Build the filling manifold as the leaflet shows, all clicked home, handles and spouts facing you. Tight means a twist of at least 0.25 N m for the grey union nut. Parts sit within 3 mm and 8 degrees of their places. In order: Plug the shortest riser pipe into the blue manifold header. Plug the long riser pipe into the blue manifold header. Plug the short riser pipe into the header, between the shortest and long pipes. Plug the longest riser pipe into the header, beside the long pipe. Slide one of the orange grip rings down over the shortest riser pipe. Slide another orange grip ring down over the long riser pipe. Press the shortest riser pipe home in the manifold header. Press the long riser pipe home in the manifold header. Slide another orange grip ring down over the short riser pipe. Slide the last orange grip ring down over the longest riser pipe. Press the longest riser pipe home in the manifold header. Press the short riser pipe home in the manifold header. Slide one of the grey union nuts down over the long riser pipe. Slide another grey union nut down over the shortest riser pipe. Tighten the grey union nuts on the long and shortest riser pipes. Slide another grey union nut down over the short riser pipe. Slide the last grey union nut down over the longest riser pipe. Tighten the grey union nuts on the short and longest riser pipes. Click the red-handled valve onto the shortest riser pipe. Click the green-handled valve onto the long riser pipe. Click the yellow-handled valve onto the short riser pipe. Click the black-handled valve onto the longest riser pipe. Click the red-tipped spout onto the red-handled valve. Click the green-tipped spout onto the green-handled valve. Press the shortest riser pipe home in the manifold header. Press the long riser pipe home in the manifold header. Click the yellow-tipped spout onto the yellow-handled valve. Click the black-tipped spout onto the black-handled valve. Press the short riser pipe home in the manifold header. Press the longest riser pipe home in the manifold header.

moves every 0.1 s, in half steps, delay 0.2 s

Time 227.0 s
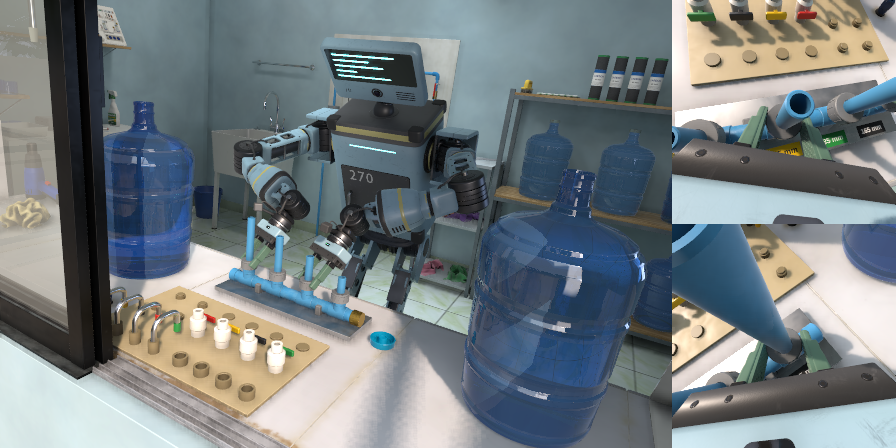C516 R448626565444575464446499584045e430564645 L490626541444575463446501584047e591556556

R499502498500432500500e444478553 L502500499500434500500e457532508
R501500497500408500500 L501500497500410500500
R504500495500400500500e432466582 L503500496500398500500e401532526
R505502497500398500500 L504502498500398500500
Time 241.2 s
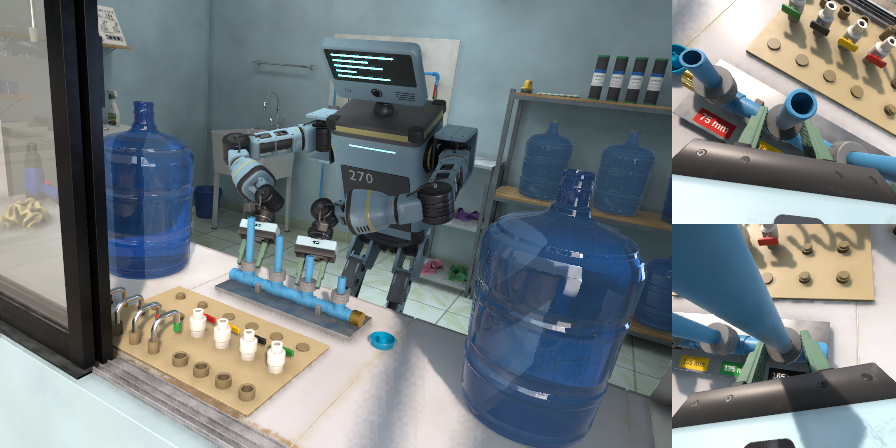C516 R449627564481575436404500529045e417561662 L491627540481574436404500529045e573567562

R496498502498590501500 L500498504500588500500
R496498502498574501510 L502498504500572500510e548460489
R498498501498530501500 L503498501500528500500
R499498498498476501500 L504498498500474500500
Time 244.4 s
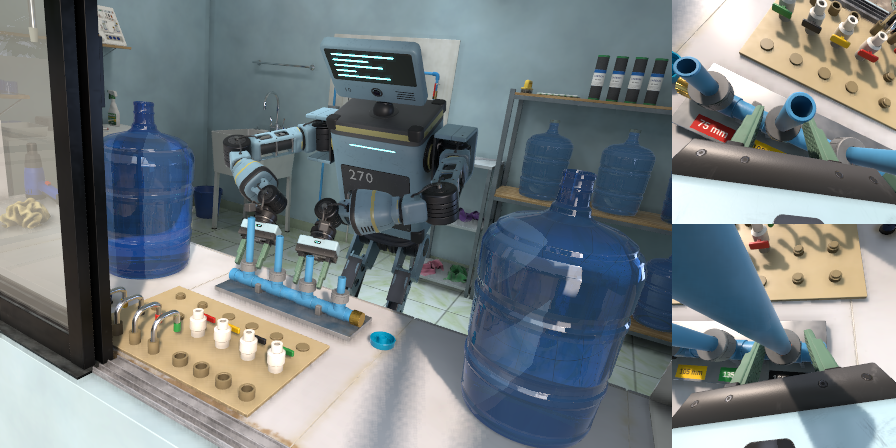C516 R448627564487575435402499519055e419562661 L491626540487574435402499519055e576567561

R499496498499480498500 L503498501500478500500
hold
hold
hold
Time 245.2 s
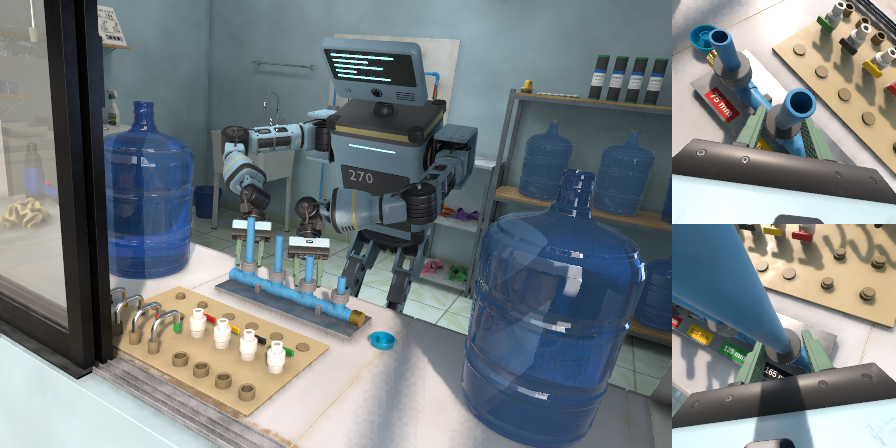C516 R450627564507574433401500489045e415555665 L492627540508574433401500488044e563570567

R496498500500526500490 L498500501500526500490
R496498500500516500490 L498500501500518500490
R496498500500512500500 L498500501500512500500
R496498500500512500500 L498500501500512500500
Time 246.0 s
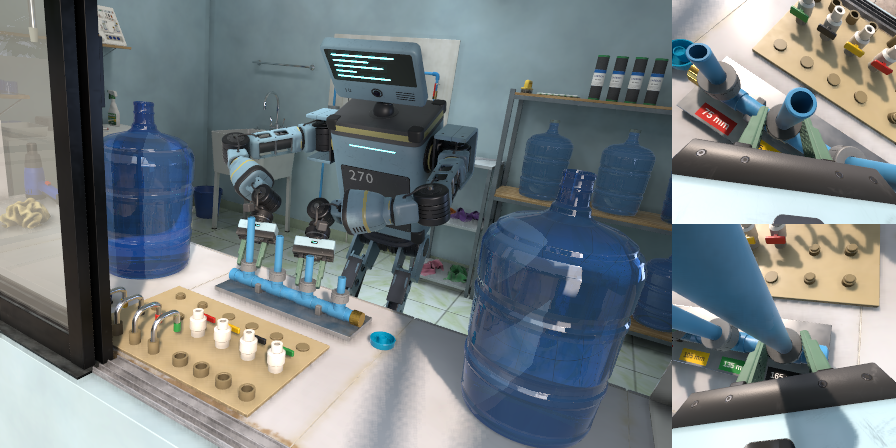C516 R449627564490574434401500515045e417561663 L491627540491574433401501514044e571569563

R496498500500536500500 L498500501501536502500
R496498500500536500500 L499500503501536502500
R496498500500536500500 L499500503501536502500
R496498502500536500500 L499500503501536502500
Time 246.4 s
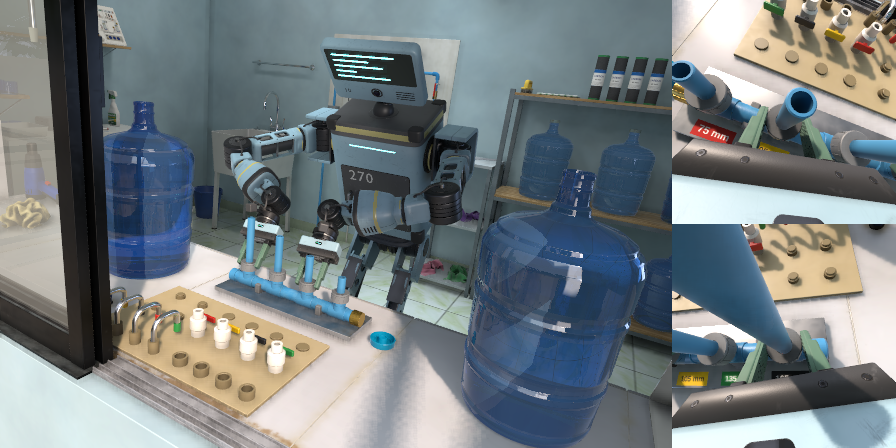C516 R449627564475575438407500537045e419563659 L491627540475574438407501538044e577566560

R496498502500536500500e523508470 L499500503501536502500e537484490
R496498502500536500500 L499498503501534502500
R498498501500536500500 L499498503501536502500
R498498501500536500500 L499498503501536502500
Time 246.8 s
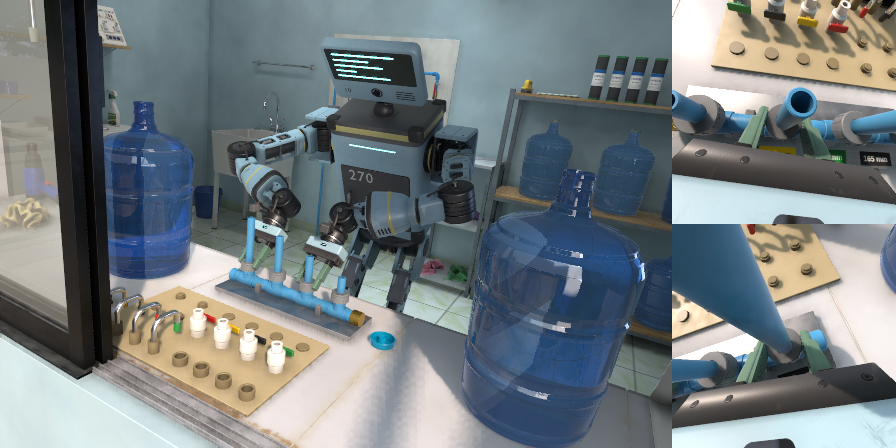C516 R448627565459575448421500561045e424566653 L490627540459574447422501562044e586564558

R498498501500538500500 L501498502501536502500
R499498503500538500500e532506466 L501498502501536502500
R499498503498540501500 L501498502501536502500
R500498504500538500500 L501496502501536502500e515472495
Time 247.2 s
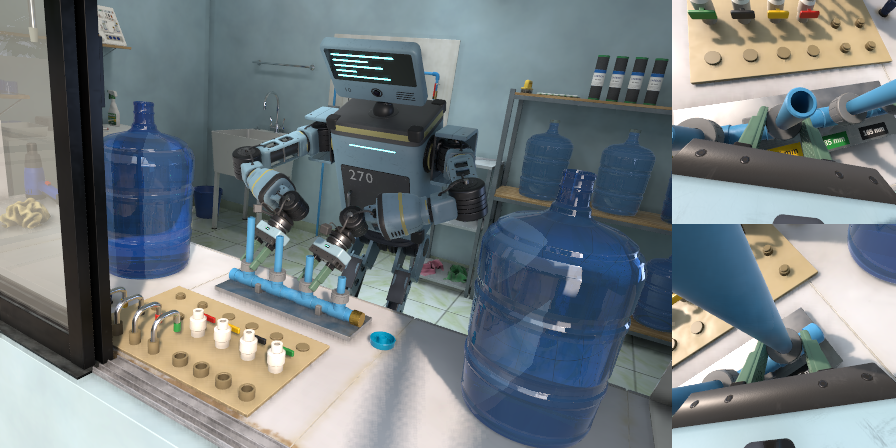C516 R448627565447575460440500580045e430569647 L490627541446574460442501581044e593561556

R502500504500524500500 L501496502501524502500
hold
hold
R504500503500504500500 L499498498500508500500
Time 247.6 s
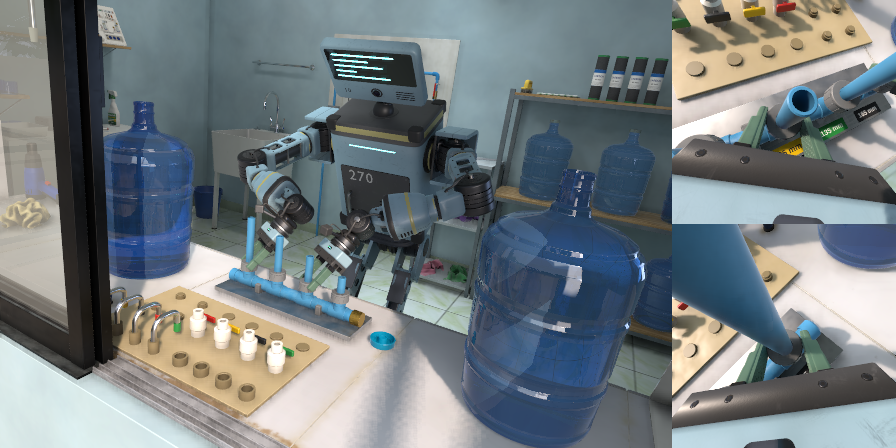C516 R447627565439574471457500590045e436570642 L490627541440574471456500590044e596557555

R504500503500506500500
L500498500498508501500
R505500502
hold
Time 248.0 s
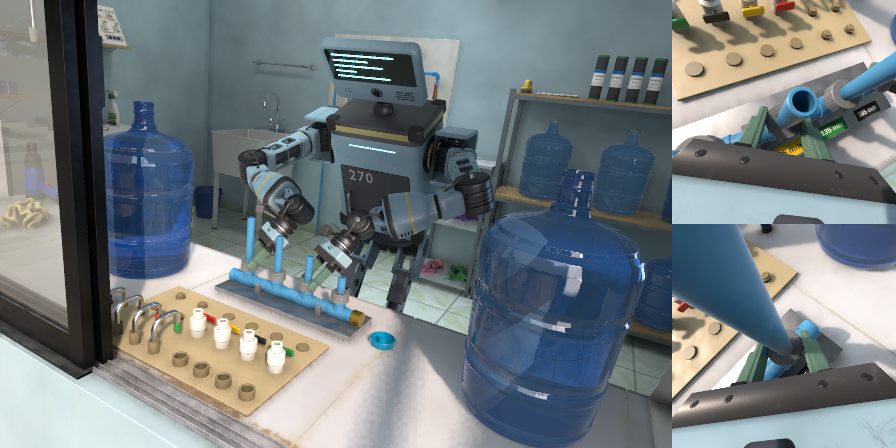C516 R447627565439574472458500591045e436570641 L490627541440575472457500590044e595557555

hold
hold
R505500502501502497511 L500498500498506501512
hold
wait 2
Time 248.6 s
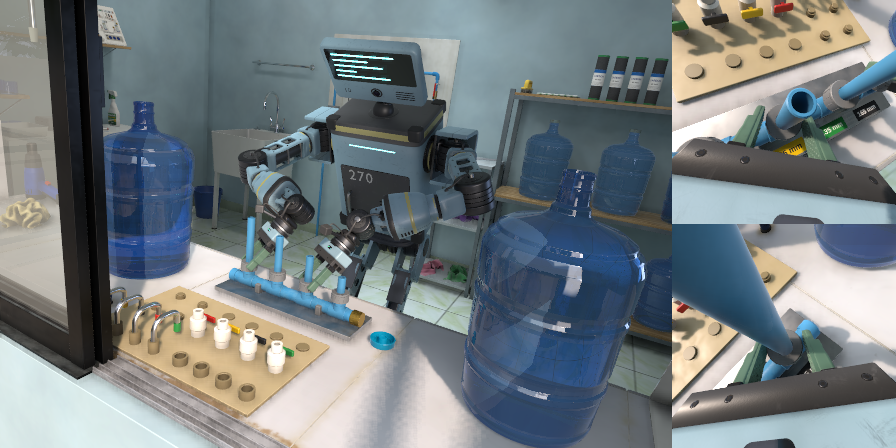C516 R447627565439574472459500591055e436570641 L490627541439574472459500591056e596557555

R504500503 L503498501
R512496505 L512496505
R526490511 L523490511
R542482517 L535482516
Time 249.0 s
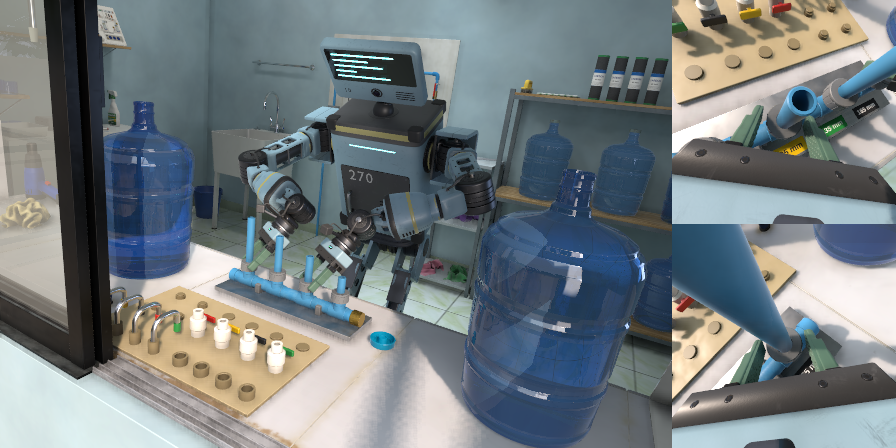C516 R448627565439575473459500591056e437570641 L491626541439574473460501592056e596556555

R547470521501498502500e504488491 L541466519
R545456522501492502500e497478495 L541448519
R532438519500484500500e484468504 L536436509502498499500
R512422514500474500500e468458516 L527434495502492499500
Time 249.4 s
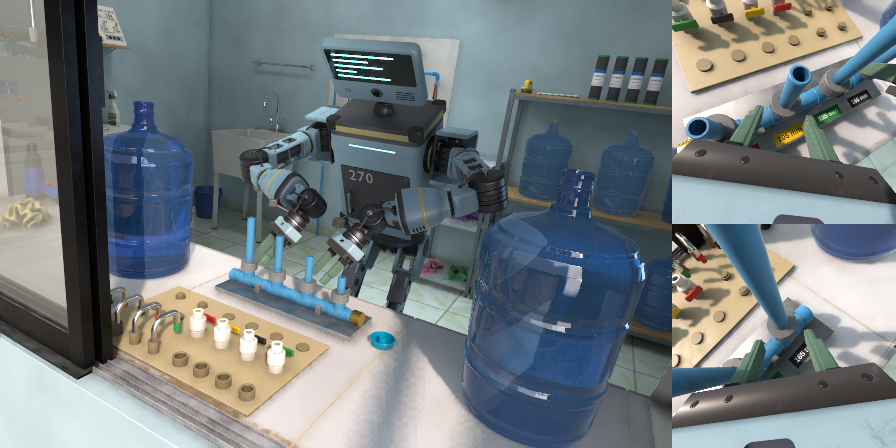C516 R457621569439574472458500591056e437569640 L499621545439574473460501592056e604554555

R497412508500468500500e457450526 L519446477500484500500
R492406506500464500500e456444532 L513462455500474500500
R492406506500464500500e456446538 L510476441500468500500
R492406506500464500500e462446540 L507480434500466500500
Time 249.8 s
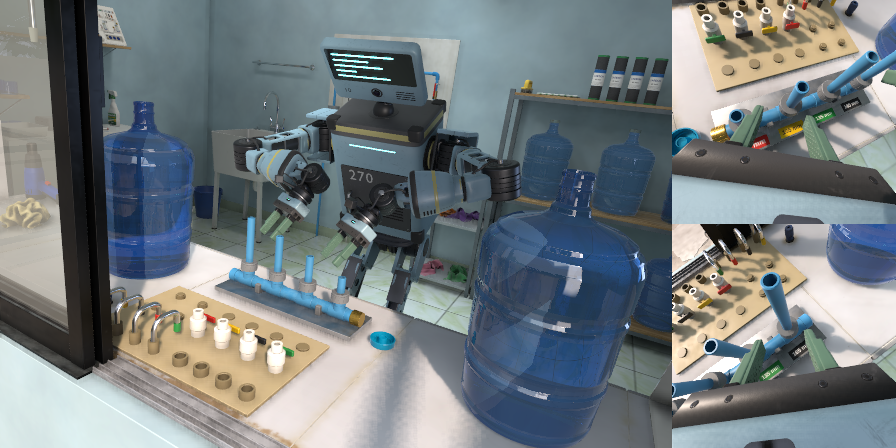C516 R460604572446574460440500580056e431560643 L504608542441574467452500588056e611546555

R492408506502466499500e465448541 L508484433500466500500
R492412506502466499500e469452541 L508484433500466500500
R494428505500472500500 L509486435500466500500
R496448505500482500500 L508486437500466500500
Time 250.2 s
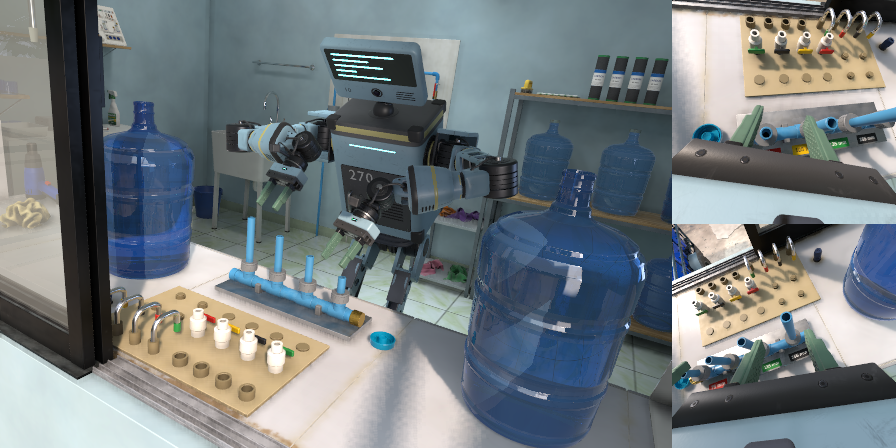C516 R458583574460575447420500560056e422548652 L506604527452574454431500572056e609545555

R496472502500490500500 L508490449500472500500e477492498
L505492466500482500500
R500498500 L503494480498490501500
R500500500500500500500
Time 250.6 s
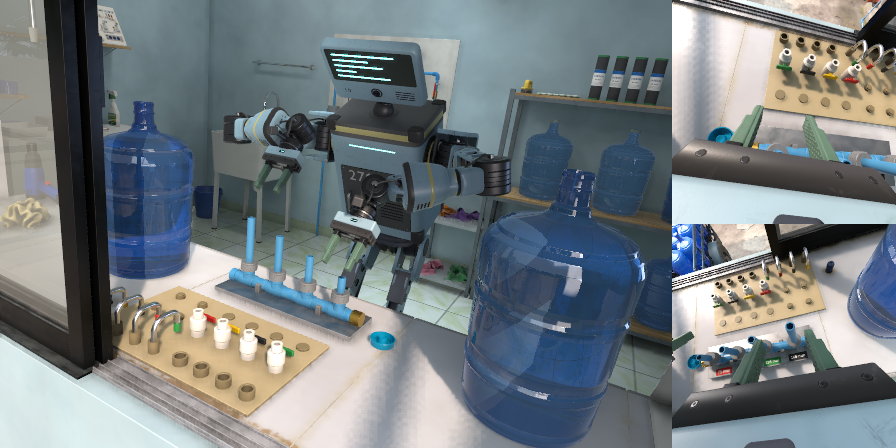C516 R457573575467574442413500549056e418543657 L508601515463574444416500554056e604544555

hold
R500500500
hold
Re499484503
Re499460507
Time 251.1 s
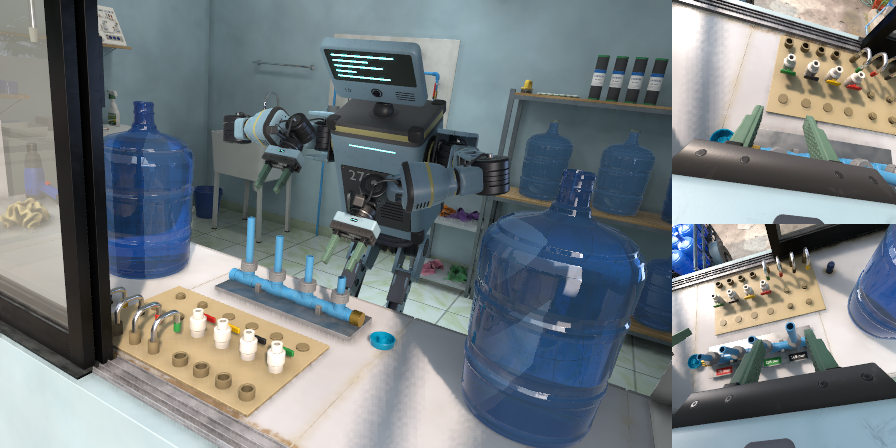C516 R457573575467574442413500549056e418543658 L508600513465574442415500552056e603543555

Re502446508
Re503442510
R500500500e506442508
Re508444507
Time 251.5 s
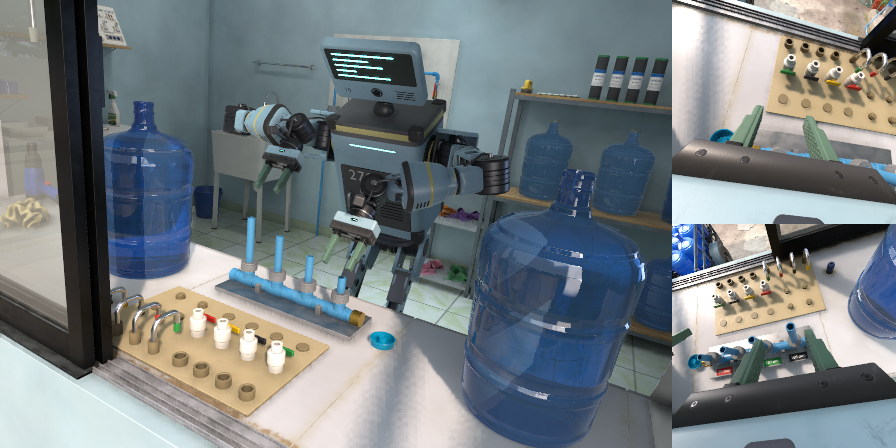C516 R457573575467574442413500549056e419535659 L508600513465574442415500552056e603543555

R502500499e513444507
Re516444505
Re518448504
Re514456506
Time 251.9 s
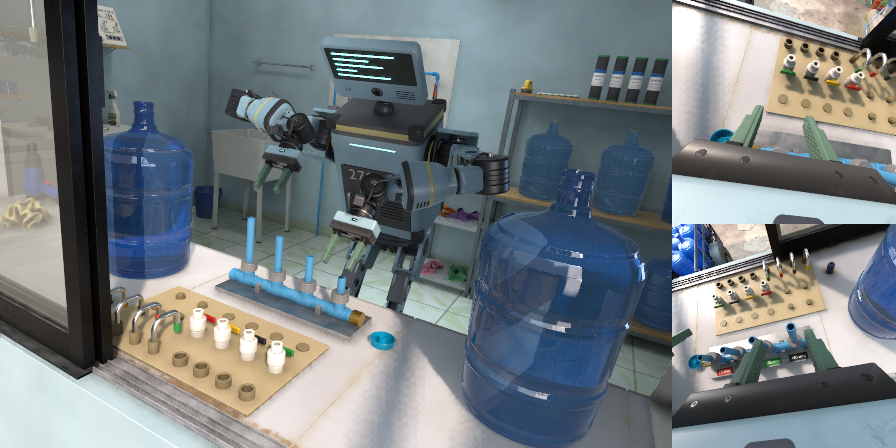C516 R457573574467574442413500550056e421523660 L508600513465574442415500552056e603543555

hold
hold
hold
hold
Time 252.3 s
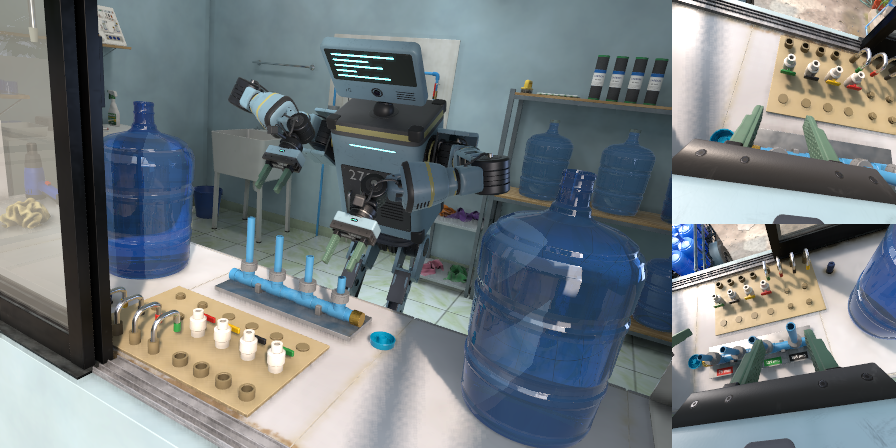C516 R457573575467574442413500550056e424514661 L508600513465574442415500552056e603543555

hold
Le496488500
L498500501e489470501
Le486458503
Le484456504
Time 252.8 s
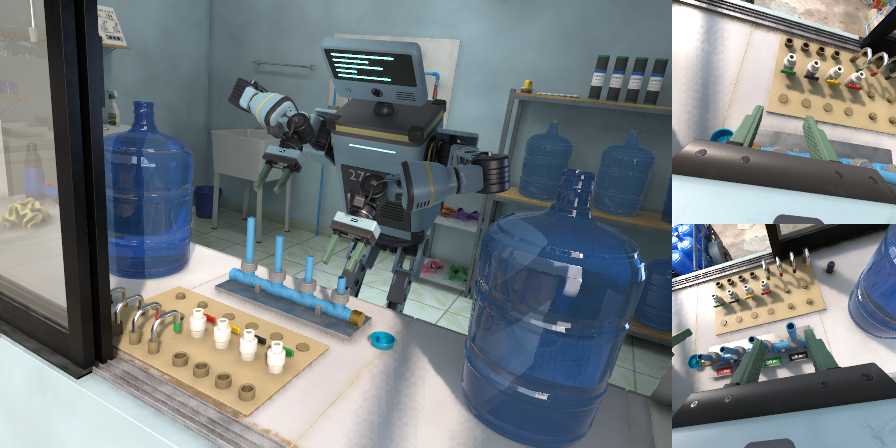C516 R457573574467575442413500550056e423514661 L508600513465574442415500552056e603542555

L500500500502500499500e485456505
Le483460506
Le484458508
hold
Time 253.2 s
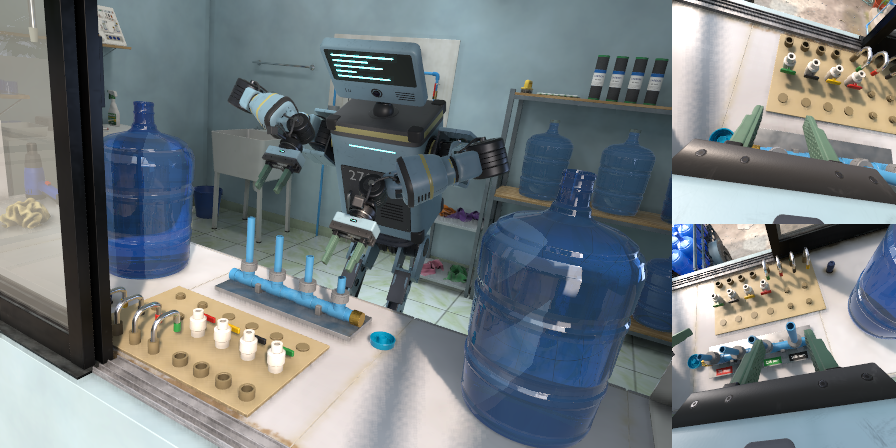C516 R457573574467574442413500550056e423515661 L508600513465574443415500552056e600533556

hold
Le496492502
hold
hold
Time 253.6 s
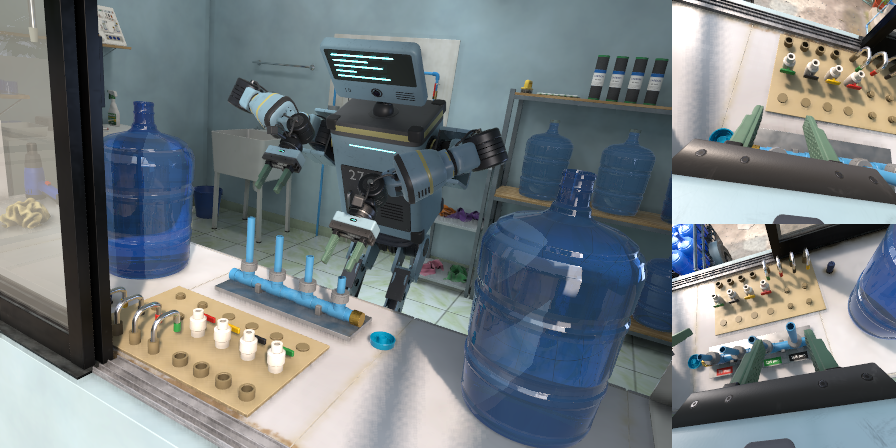C516 R457573574467575442413500550056e423514661 L508600513465574443415500552056e598528557

hold
B505500498
B515501495
B529502491
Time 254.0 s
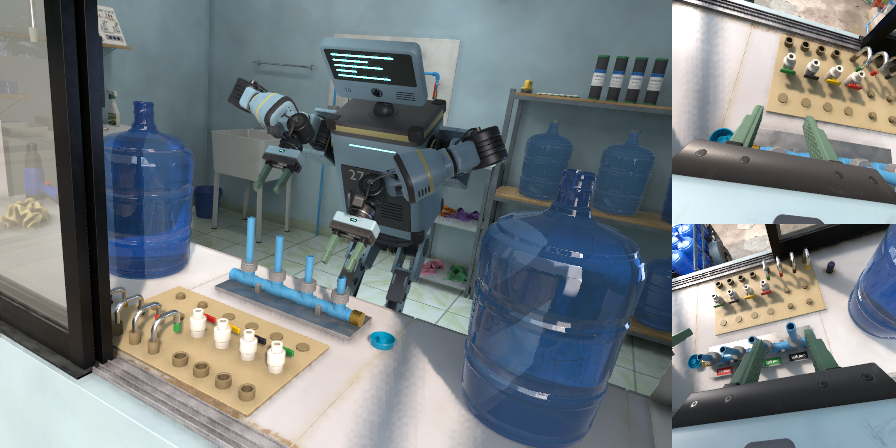C516 R457573575467574442413500550056e423514661 L508600513465574443415500552056e597527557

B541503486
B551503483
B557503481
B561503479
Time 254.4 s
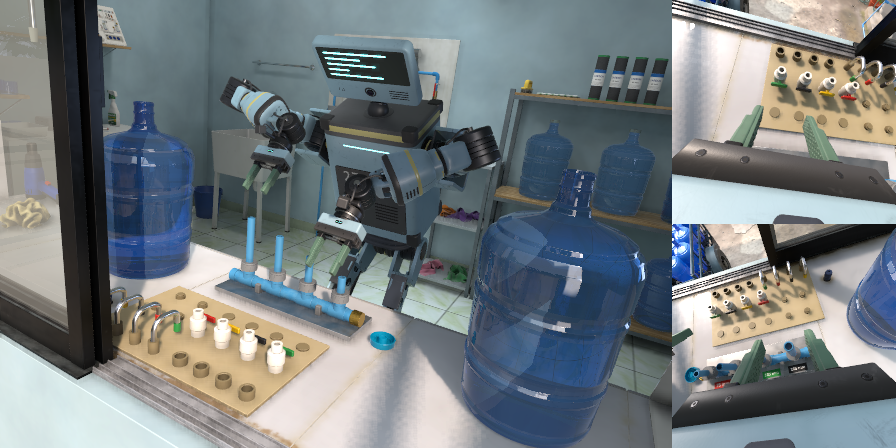C516 R447573565465574443415500552056e418514654 L496600502463574444417500555056e589527545

B559504479
B556504481
B550503484
B541502486
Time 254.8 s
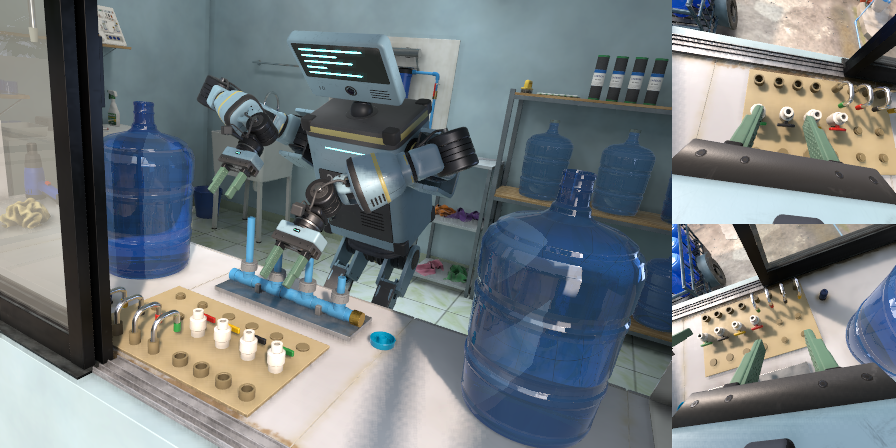C516 R428573548461575446418500558056e405514639 L473600482460574447420500560056e568527520

B529501490
B515501494
hold
hold
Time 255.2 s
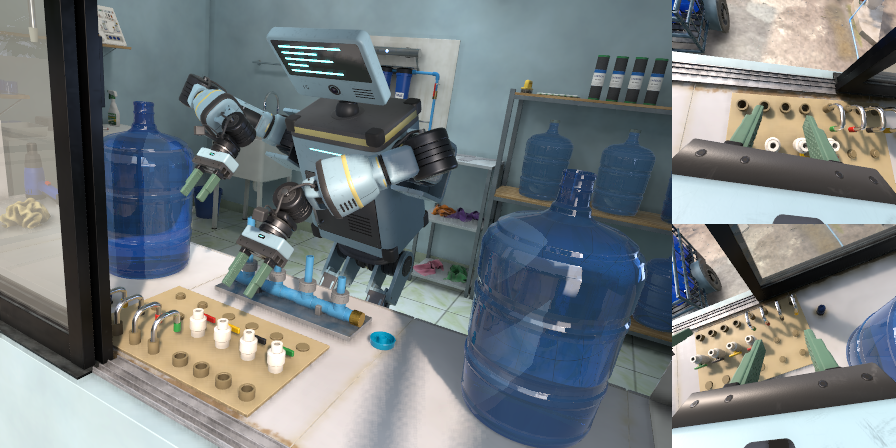C516 R415574537460575447421500561056e394514629 L457601470458574448423500563056e553527502

hold
hold
hold
hold
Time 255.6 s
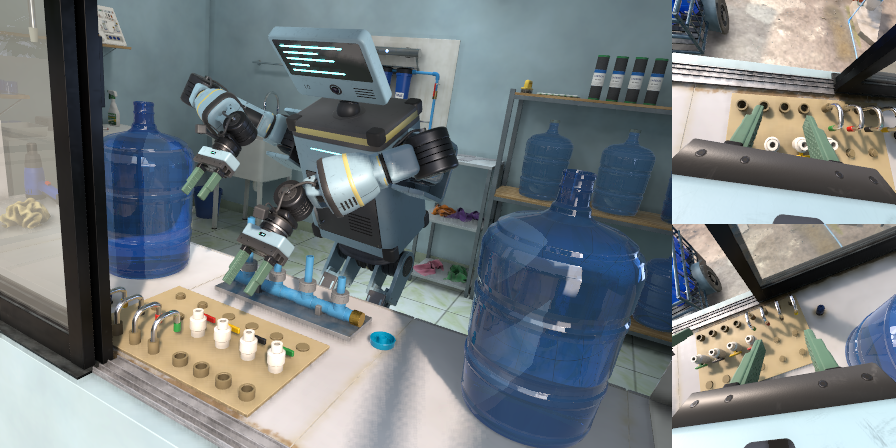C516 R416573539459574447421500561056e394514629 L458600471457574448423500563056e552527502

hold
L490506510500498500496
L478516520500496500500
L459528536500492500500
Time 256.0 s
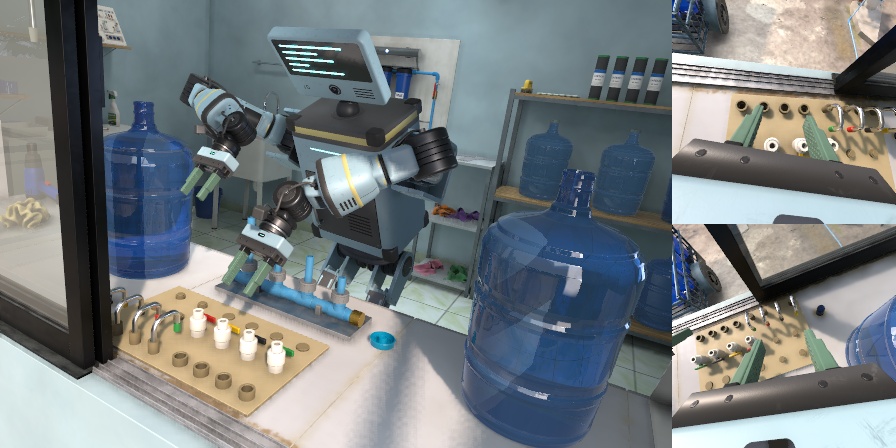C516 R416573538459574447421500561056e394514629 L457600471458574448422500563056e552527502

L447538549500490500500e427524514
L436544559500488500500e414526523
L433546561500488500500e407532531
L435546560499488498500
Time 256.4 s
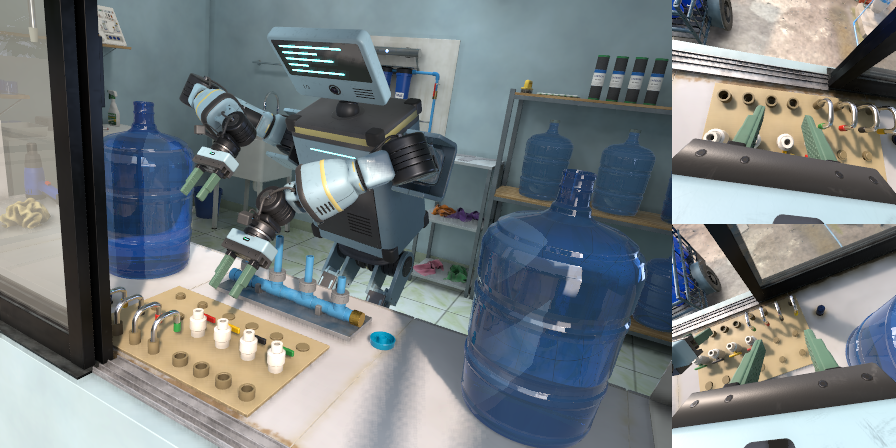C516 R415573538459575447421500561056e394514628 L448607480461574445419500558052e541531503

L441550558499488498500
L452544546500490500500
L466542531
L483532514500498500500
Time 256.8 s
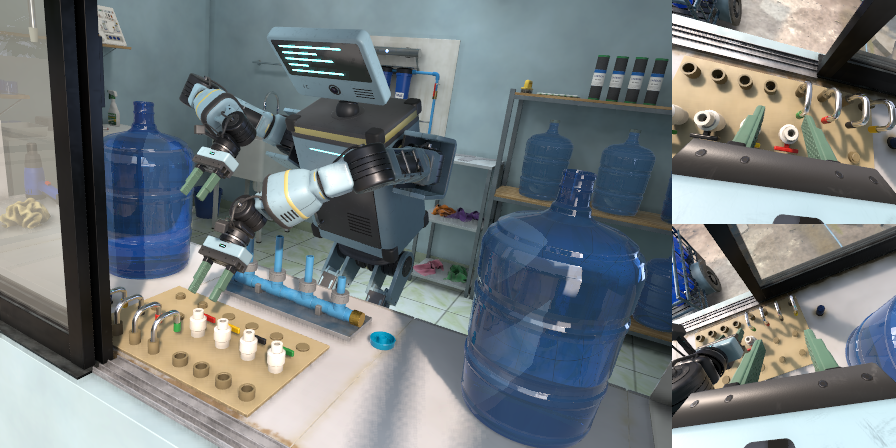C516 R415573538459574447421500561056e394514628 L434618493466574442414500550052e522539511

L496522505e489510508
L500510500
hold
hold
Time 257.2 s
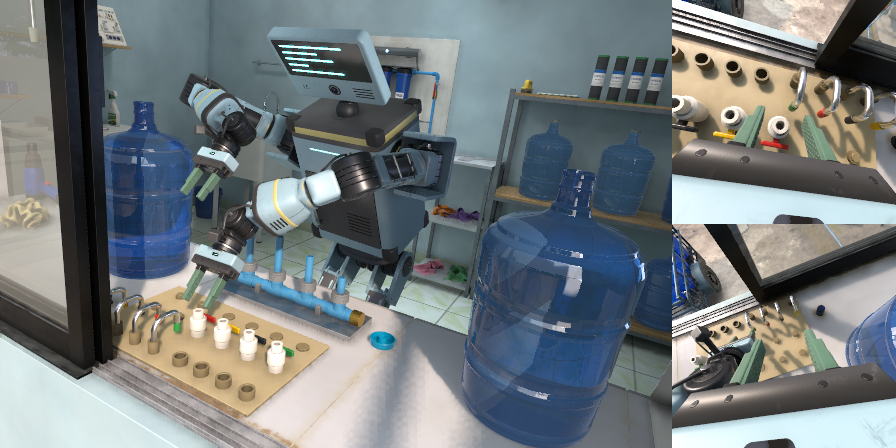C516 R415573538459575447421500561056e394514628 L430624496467574441413500549052e515545515

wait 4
L501500502
hold
hold
L502500499
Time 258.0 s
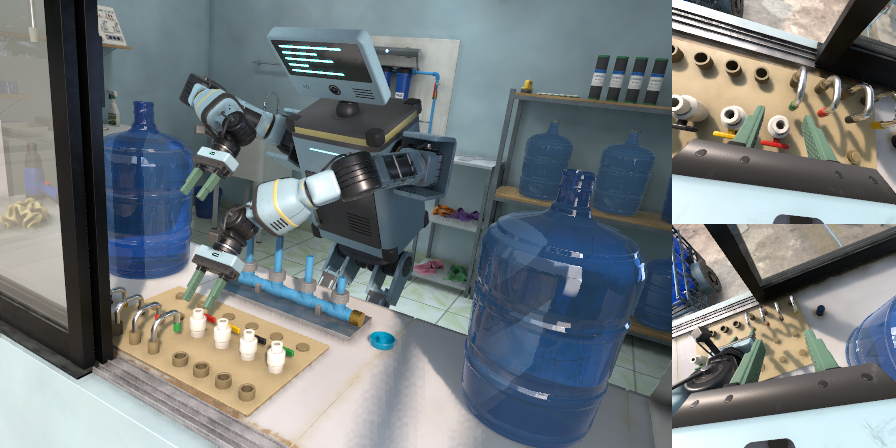C516 R415573538459574447421500561056e394515629 L430624496467574442413500549052e515545515

hold
L500502500
L500510500
L500522500
L500534497500502500500
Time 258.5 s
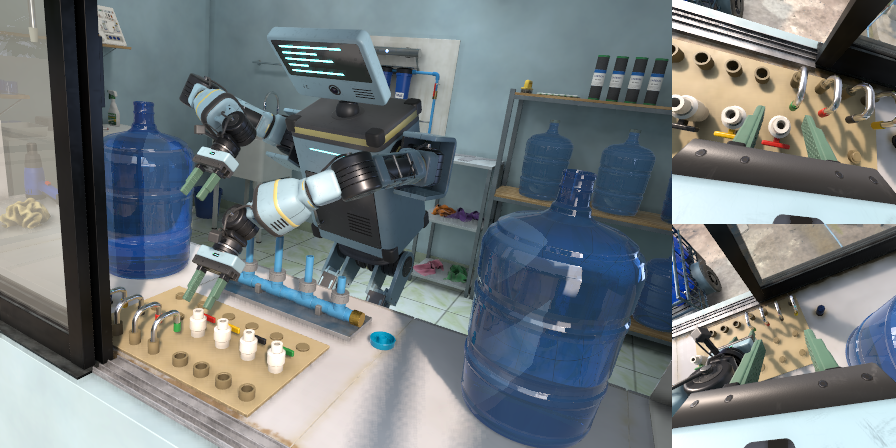C516 R415573538459574447421500561056e394515629 L431624496467574442413500549052e515545515

L499540496
L500542497
L500538500e491524509
L498528501e491516509
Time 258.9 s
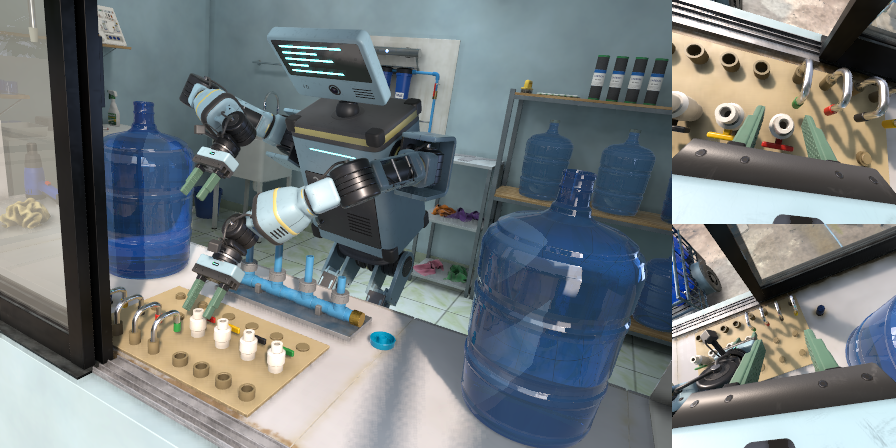C516 R415573538459575447421500561056e394515629 L431631495467574442413500550052e515550515

L498518501e498510504
Le503506500
hold
hold
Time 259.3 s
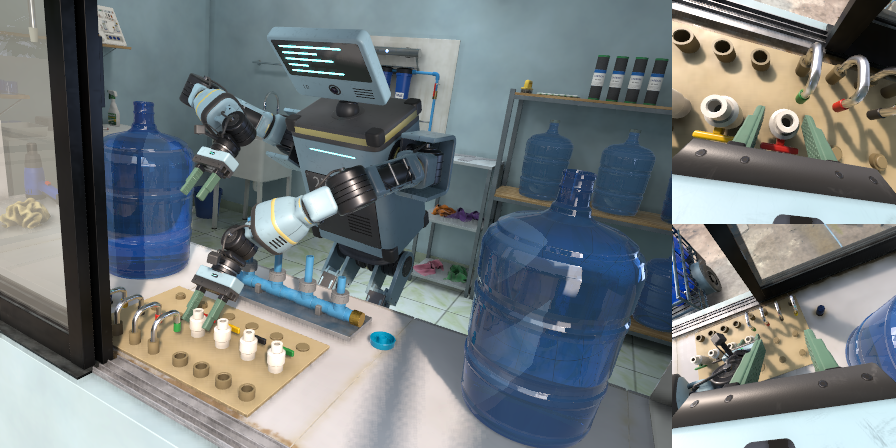C516 R415573538459575447421500561056e394515628 L430637496467574442413500550052e513554517

L500502500500500500460
L500500500500500500460
L500500500500500500460
L500500500500500500490
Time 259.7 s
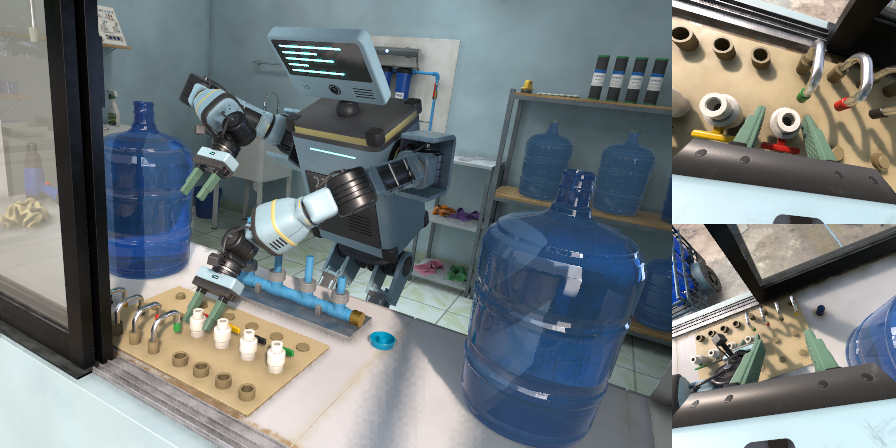C516 R415573538459575447421500561056e394514628 L430638495467574442413500550044e513555517

L500500500500500500490
L500500500500500500490
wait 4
L500490500
L500478500
L502460499
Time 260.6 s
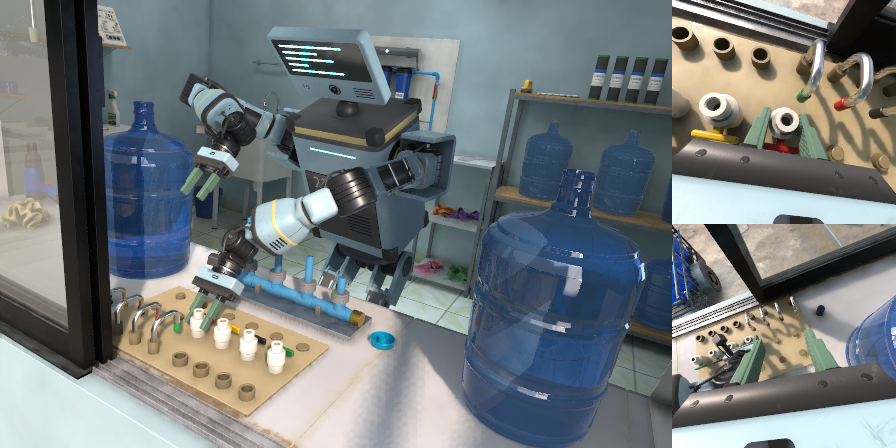C516 R415573538459575447421500561056e394514628 L430637496467574442413500550036e513555517

L503446498e512458489
L510430490501504502500e523444481
L522424480500506500500e538442474
L535422466500508500500e553442468
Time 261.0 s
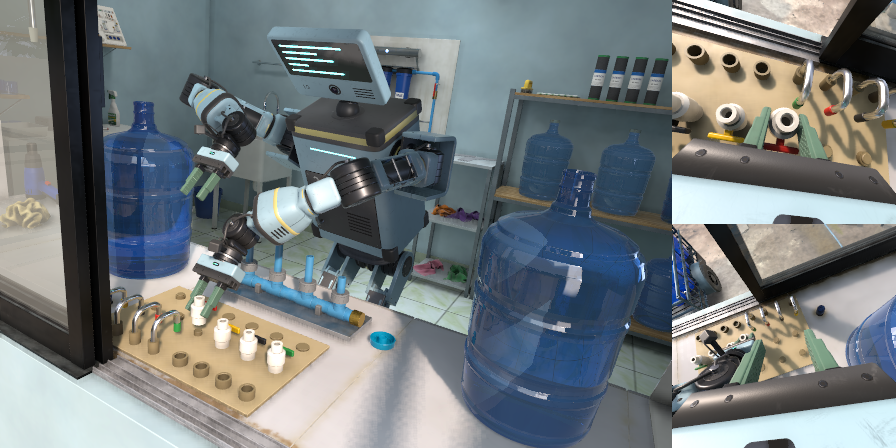C516 R415573538459574447421500561056e394514629 L431627495466574442414500550036e515549515

L545422456500512500500e571438465
L547426455501512502500e576444469
L542434459500510500500e567456478
L530452469502508499500e547468487
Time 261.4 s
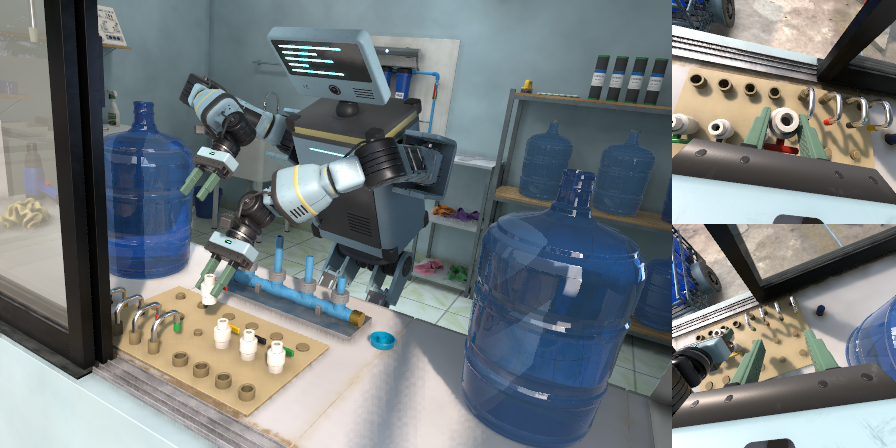C516 R415573538459574447421500561056e394514629 L439610487462574445418500557036e527535508

L518468480500506500500
L510486490
hold
hold
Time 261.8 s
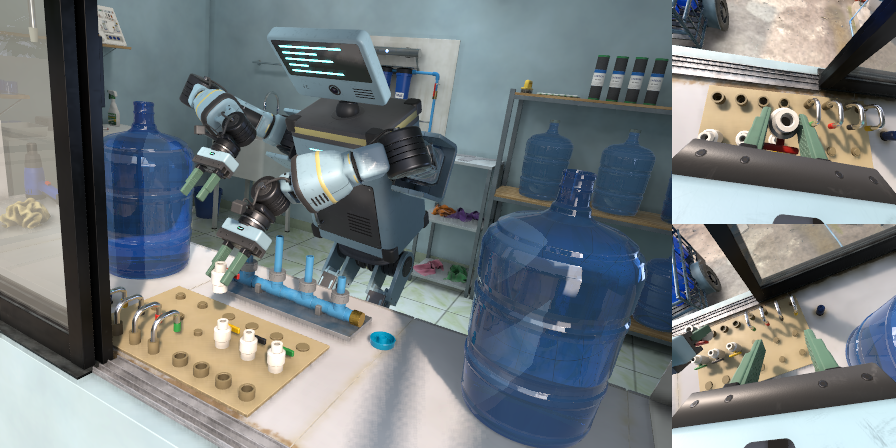C516 R415573538459575447421500561056e394515628 L445601481459574447421500561036e539528505

B499500501
B498503508
B496507522
B492512538
B489516551
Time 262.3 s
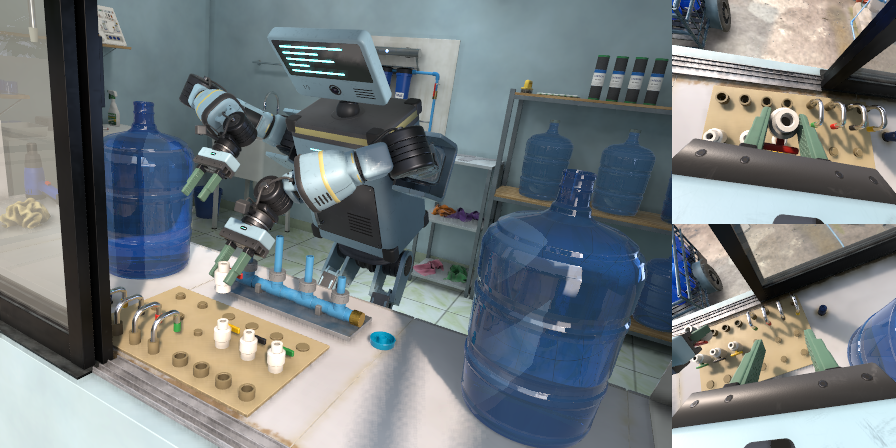C516 R418573537460575446420500560056e394514627 L449601480460574446420500560036e541528505

L504498500 B487519561
B485521567
B484521569
B485520567
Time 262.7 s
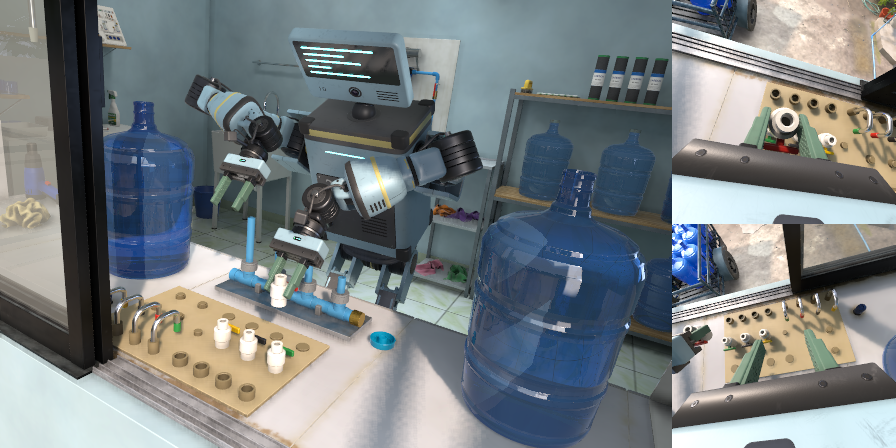C516 R444573520470575441411500545056e404514608 L484601469469574440411500546036e567528508

B487519562
B489516552
B492512540
B495507525
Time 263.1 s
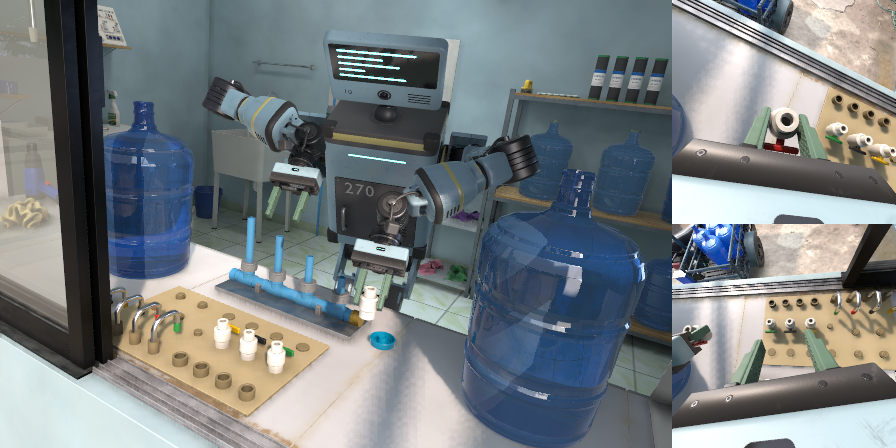C516 R479573506482575436404500527056e423514584 L529600464481574435404499527036e603528520

B498503510
hold
hold
hold
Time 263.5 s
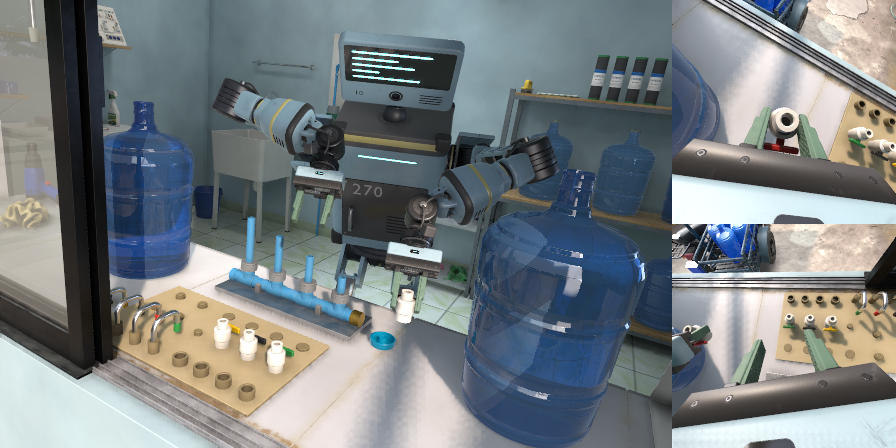C516 R491573504486574435402500521056e432514575 L543600465486574434402500521036e617528527

hold
hold
hold
hold
